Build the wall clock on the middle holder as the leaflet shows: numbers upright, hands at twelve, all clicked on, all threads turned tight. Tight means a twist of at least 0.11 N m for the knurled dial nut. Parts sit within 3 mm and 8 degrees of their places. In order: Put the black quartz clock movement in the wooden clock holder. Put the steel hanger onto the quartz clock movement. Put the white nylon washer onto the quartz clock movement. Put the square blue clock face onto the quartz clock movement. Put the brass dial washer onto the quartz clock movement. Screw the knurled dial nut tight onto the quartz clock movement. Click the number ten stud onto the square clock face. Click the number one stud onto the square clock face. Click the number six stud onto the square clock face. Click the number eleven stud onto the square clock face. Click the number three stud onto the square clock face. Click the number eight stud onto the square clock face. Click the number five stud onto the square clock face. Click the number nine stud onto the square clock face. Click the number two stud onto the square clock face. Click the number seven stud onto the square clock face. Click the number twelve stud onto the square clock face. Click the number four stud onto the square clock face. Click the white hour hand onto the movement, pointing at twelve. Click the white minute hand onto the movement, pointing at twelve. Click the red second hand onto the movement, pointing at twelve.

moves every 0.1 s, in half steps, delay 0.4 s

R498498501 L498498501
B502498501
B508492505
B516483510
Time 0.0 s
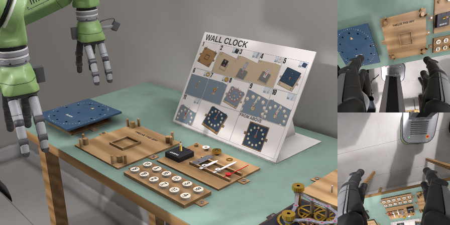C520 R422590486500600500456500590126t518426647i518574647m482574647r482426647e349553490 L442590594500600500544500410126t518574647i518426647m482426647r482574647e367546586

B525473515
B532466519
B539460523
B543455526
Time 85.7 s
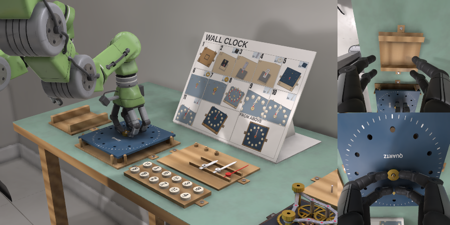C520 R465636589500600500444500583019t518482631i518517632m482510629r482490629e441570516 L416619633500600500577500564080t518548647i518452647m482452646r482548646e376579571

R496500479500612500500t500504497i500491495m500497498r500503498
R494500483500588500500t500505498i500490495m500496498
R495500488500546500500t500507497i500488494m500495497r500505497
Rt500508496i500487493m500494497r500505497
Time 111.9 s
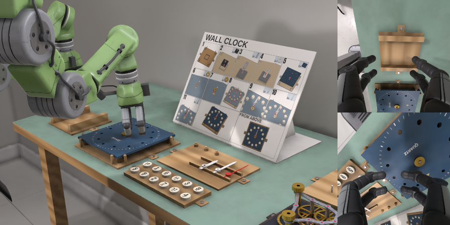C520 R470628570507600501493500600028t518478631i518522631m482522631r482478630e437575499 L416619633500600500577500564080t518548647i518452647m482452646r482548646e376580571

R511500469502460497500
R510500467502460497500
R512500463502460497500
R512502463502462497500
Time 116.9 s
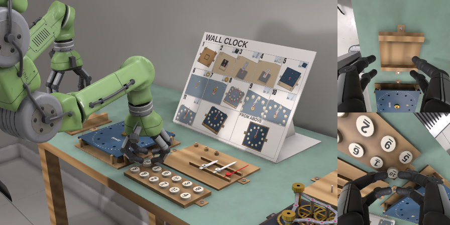C520 R478638550504598519402500522018t518482630i518515630m482511628r482489628e427577478 L416619633500600500577500564080t518548647i518452647m482452646r482548646e376580571

R464494611t500509496i500487494m500496499r500504499
R463500610i500485492m500496498r500504498
R462500607t500510494m500495497r500505497
R464498608i500484491m500495497
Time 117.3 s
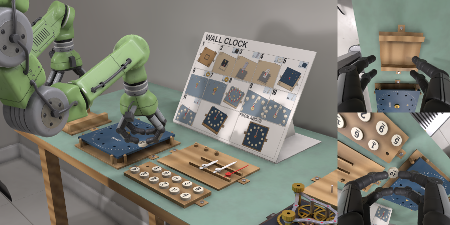C520 R475627560505598519402500522017t518483631i518516631m482507627r482492627e431576484 L416619632500600500577500564080t518548647i518452647m482452646r482548646e376580571

R464498608t500508495i500487493m500497498r500503498
R466498605t501507496i500489495m500499500r500501500
R468500597t501505497i500491496m500501501r500499501
R476508571i500492496m500503501r500497501
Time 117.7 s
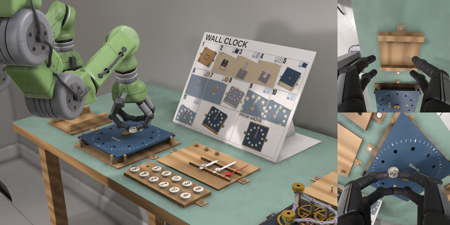C520 R467627585505598518402501522017t518483632i518516632m482506627r482493627e437573504 L416619633500600500577500564080t518548647i518452647m482452646r482548646e376580571

R485518542t500504498i500493497m500503501r500497501
R494522515t500503498i500494497m500503501r500497501
R500518500i500495497
R500512496m500502501r500498501
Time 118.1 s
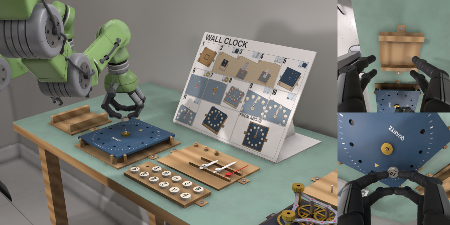C520 R461627604505598518402501522017t519483632i518516632m482506628r482493628e439568518 L416619633500600500577500564080t518548647i518452647m482452646r482548646e376580571

R502508497t500504498i500494497m500500501r500501500
Rt500506497i500491496m500497499r500503499
Rt500507496i500488494m500494497r500506497
hold
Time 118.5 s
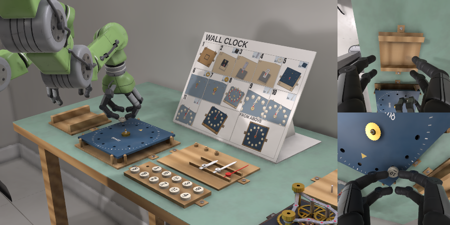C520 R459630610504598518402500522017t519483632i518516632m482510629r482490629e439566523 L416619633500600500577500564080t518548647i518452647m482452646r482548646e376580571

R499498497i500490495m500498499r500502499
Rt499505497i500491496m500501500r500499500
Ri500493496m500502501r500498501
Rt500504498i500494497m500503501r500497501
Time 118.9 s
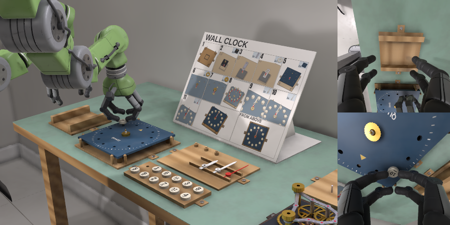C520 R459632610504598519402500522017t519483631i518516632m482508628r482492628e439567523 L416619633500600500577500564080t518548647i518452647m482452646r482548646e376580571

R500498496t500503498
Rm500502501r500498501
Rt500505497i500493496m500499500r500501500
R499498497t500506497i500490495m500497499r500503499
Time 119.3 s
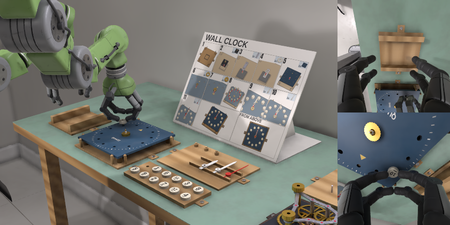C520 R459632610504598519402500522017t518483631i518516632m482507628r482492628e439567523 L416619633500600500577500564080t518548647i518452647m482452646r482548646e376580571

Rt500507497i500489495m500495498r500505498
R499500497500504500500t500507496i500489494
R499502497500510500500t500506497i500490495m500499499r500501499
R499504497500512500500t500505497i500492496m500501500r500499500
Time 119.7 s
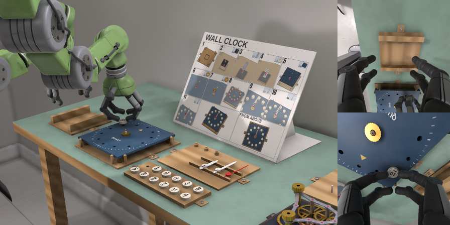C520 R459632610504598519402500522017t518483631i518516632m482509629r482490629e439567523 L416619633500600500577500564080t518548647i518452647m482452646r482548646e376580571

R501506498i500493497m500502501r500498501
R502508497t500504498i500494497m500503501r500497501
R502506497t500503498
R499504497i500495497m500502501r500497501
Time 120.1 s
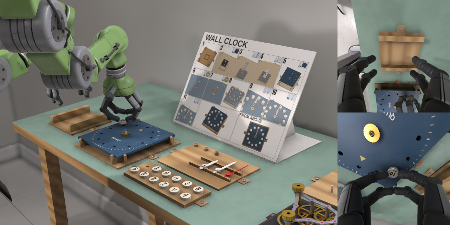C520 R459632610505598518403500525017t518483631i518516632m482507628r482493628e439567523 L416619633500600500577500564080t518548647i518452647m482452646r482548646e376580571

Rt500504498i500493497r500499500
Rt500506497i500491496m500497499r500503499
Rt500508496i500488494m500494497r500506497
Rr500506497
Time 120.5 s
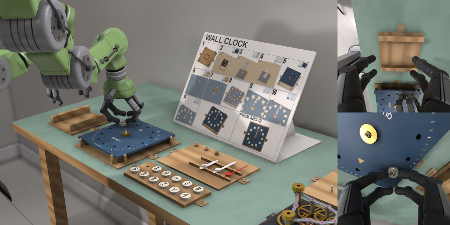C520 R459633610505598518404500528017t518483631i518516632m482509629r482491629e439567523 L416619633500600500577500564080t518548647i518452647m482452646r482548646e376580571

R500502496t500515491i500479487m500487492r500513492
R500510496t500523483i500468474m500478482r500522482
R499518495t500527479i500463466m500474476r500527476
R499524493t501527479m500474476
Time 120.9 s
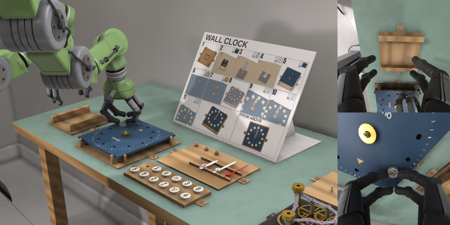C520 R459634610505598518404500528017t518483631i518516632m482508628r482492628e439567523 L416619633500600500577500564080t518548647i518452647m482452646r482548646e376580571

R499526493t501529479i500462466m500473475r500527476
Rt500528478i500461465m500472474r500528475
R498526492
hold
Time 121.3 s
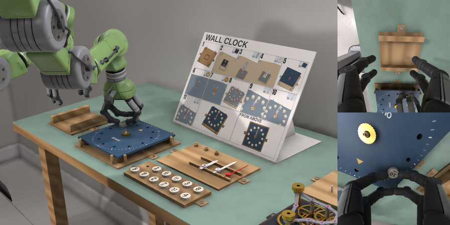C520 R459634610506598519404500528017t518483631i518516631m482505627r482494626e439567523 L416619632500600500577500564080t518548647i518452647m482452646r482548646e376579571

R498526492
R498530492
R499534490
R499534490
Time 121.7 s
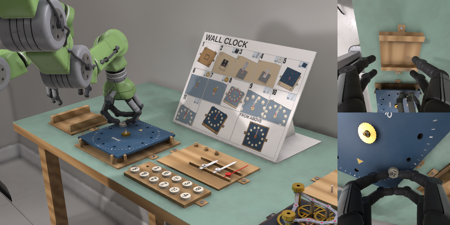C520 R459634610506598519404500528017t518484631i518517631m482506627r482495627e439567524 L416619632500600500577500564080t518548647i518452647m482452646r482548646e376579571

hold
hold
R498524492t501522485i500467476m500477481r500522482
R497514494t500508496i500486494m500491495r500509495
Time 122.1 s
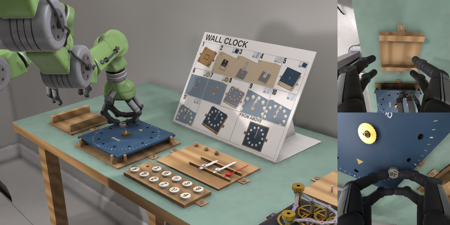C520 R459635610506598519404500528017t518484630i518517631m482506627r482495627e439567524 L416618632500600500577500564080t518548647i518452647m482452646r482548646e376580571

R499506495t500499499i500499500m500499500r500501500
R499500497t500499499i500501500m500501500r500499500
R499498497t500498500i500502501m500502500r500498500
R499492497t500497500i500503500m500502499r500498499
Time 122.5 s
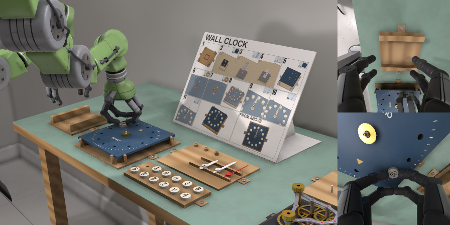C520 R459635610506598518404500528016t517483631i518516631m482506627r482495627e439567524 L416619632500600500577500564080t518548647i518452647m482452646r482548646e376580571

R499476495503504499500t500495500i500507500m500507500r500493500
R501460489500508500500t501495500i500508500m500512502r500487502
R515466462500520500500t501497500i500505500m500512502
R528480431500530500500t501500500i500501500m500509502r500491502
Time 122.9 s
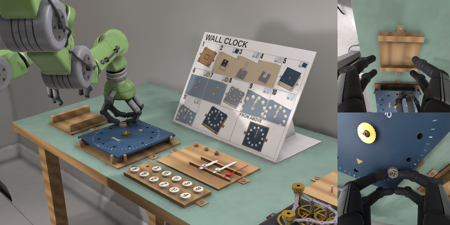C520 R459635610505598518404500528019t517482630i518517631m482507628r482493628e439567524 L416619633500600500577500564080t518548647i518452647m482452646r482548646e376580571

R535494407500538500500
R539498400500540500500r500497501
R540502398498540499500i500499500
R540502398498540499500
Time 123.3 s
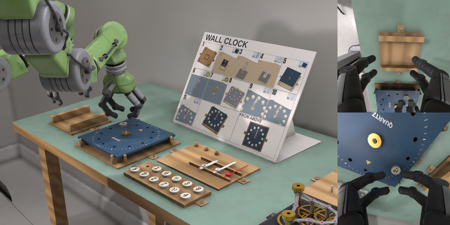C520 R461628605507598518407500537031t518477630i518524631m482518629r482482629e438568521 L416619633500600500577500564080t518548647i518452647m482452646r482548646e376580571

R541500399498540499500
R540502398500540500500
R540500398500542500500
R540502398498542499500
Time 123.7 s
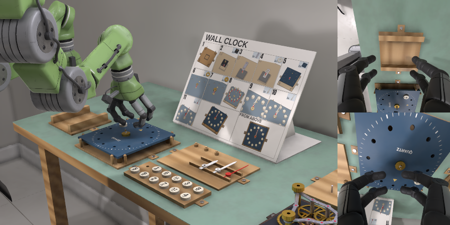C520 R469628586512598516421500561029t519478630i518523631m482521630r482478630e437573505 L416619633500600500577500564080t518548647i518452647m482452646r482548646e376580571

R541500399497540501500
R539502400497540501500
R539508403498540499500
R536516408498538499500
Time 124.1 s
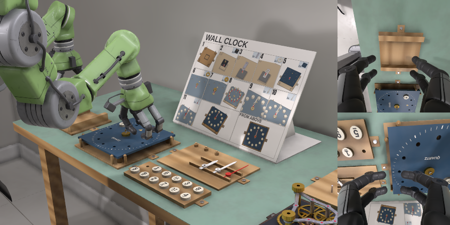C520 R477628565516598512441499581028t519478630i518522631m482521630r482478630e434576491 L416619633500600500577500564080t518548647i518452647m482452646r482548646e376580571

R525528436498534499500
R514540464498532499500
R505542487498524499500
R500536496498516499500
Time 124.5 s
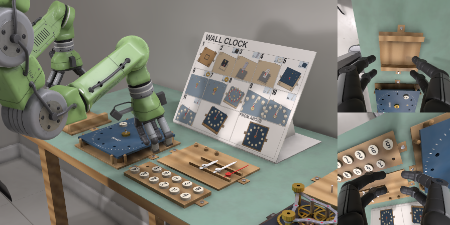C520 R485629546517598507466499594028t519478630i518522631m482521630r482478630e429577481 L416619633500600500577500564080t518548647i518452647m482452646r482548646e376580571

R498526499501508498500
R498518499501504498500
R499510497
R499506497
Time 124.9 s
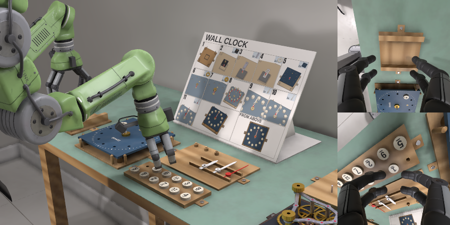C520 R488636539518598503485500599028t519478630i518522631m482521630r482478630e427578478 L416619633500600500577500564080t518548647i518452647m482452646r482548646e376580571

hold
R498500499
hold
hold
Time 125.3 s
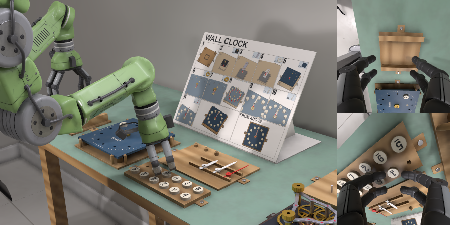C520 R488640539519598502488500599028t519478630i518522631m482521630r482478630e427578478 L416619633500600500577500564080t518548647i518452647m482452646r482548646e376580571

hold
hold
R498500499
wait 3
Rt500505501i500495500m500496501r500504501
hold
Rt500505500i500495499m500495500r500505500
Rt500501500i500495500m500495500r500505500
Rt500498500i500495500m500495500r500505500
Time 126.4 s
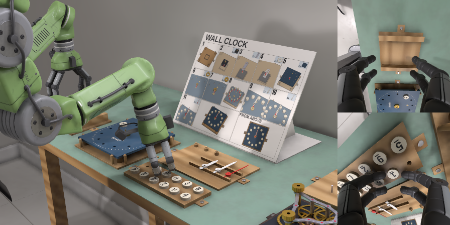C520 R488640539519598502488500599028t519478630i518522631m482521630r482478630e427578478 L416619633500600500577500564080t518548647i518452647m482452646r482548646e376580571

Rt500502498i500494497m500495497r500505497
R498494499t500504498i500494497m500495497r500505497
R498482499t500506497r500504497
R498464503t500505498i500495498m500497499r500503499
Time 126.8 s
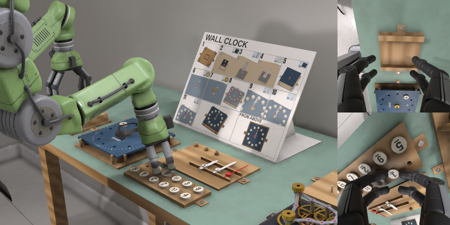C520 R488640539519598502488500599019t519482631i518517631m482516631r482484631e427578478 L416619633500600500577500564080t518548647i518452647m482452646r482548646e376580571

R500444512t500506497i500493497m500497499r500503499
R499442538t500506497i500492496m500496499r500504499
R496462576t500507497i500490496m500496499r500504499
R494484603t500508497i500489495m500496499r500504499
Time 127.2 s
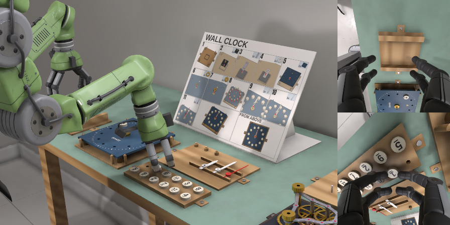C520 R488638539519598502488500599017t519482631i518516630m482511628r482489628e427578478 L416619633500600500577500564080t518548647i518452647m482452646r482548646e376580571

R493494613i500488495m500497499r500503499
R493496613t500509495i500487493m500496498r500504498
R492498611t500509495i500486493
R491498608i500485492m500495497r500505497
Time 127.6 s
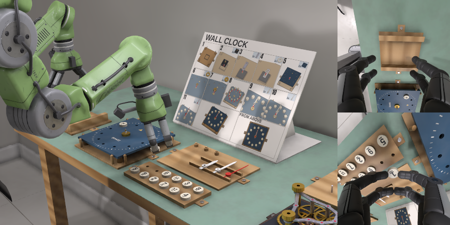C520 R488629550520598502488500599017t519482631i518516631m482507627r482493627e431577483 L416619632500600500577500564080t518548647i518452647m482452646r482548646e376580571

R493498602i500486492m500496498r500504498
R494498587t500507496i500489494m500499499r500501499
R497502563502498501500t500506497i500491496m500501501r500499501
R497508533t500505497i500493496m500502501r500498501
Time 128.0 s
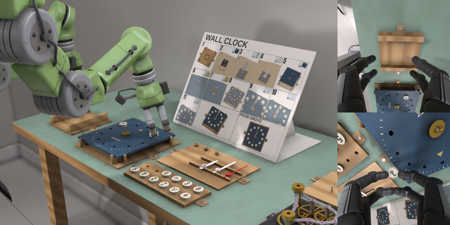C520 R486629573520598501488501599017t519483631i518516631m482506627r482493627e439575501 L416619633500600500577500564080t518548647i518452647m482452646r482548646e376580571

R499512511t500504498i500494497m500503502r500497502
R500512500t500503498i500495497m500503501r500497501
R500510496i500495498r500497502
Rm500502501r500498501
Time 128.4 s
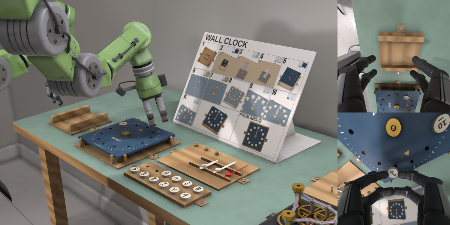C520 R485629590519598501487501599017t519483632i518516631m482507627r482493627e444569516 L416619633500600500577500564080t518548647i518452647m482452646r482548646e376580571

Rt500505498i500493497m500499500r500501500
Rt500507497i500490495m500496498r500505498
Rt500508496i500488493m500493496r500507496
Rm500495497
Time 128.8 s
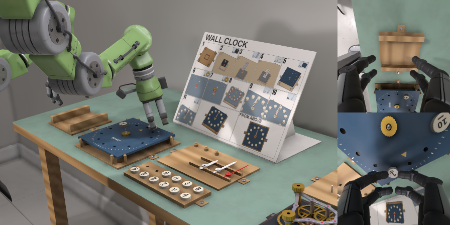C520 R485631590519598502487501599017t519483631i518516631m482510629r482490629e444569518 L416619633500600500577500564080t518548647i518452647m482452646r482548646e376580571

R499500497502502501500t500507496i500490494m500499499r500501499
R497504498502504501500t500505497i500491496m500501501r500499501
R497506498i500493496m500502501r500498501
R498506499t500504497i500494497m500502501r500497501
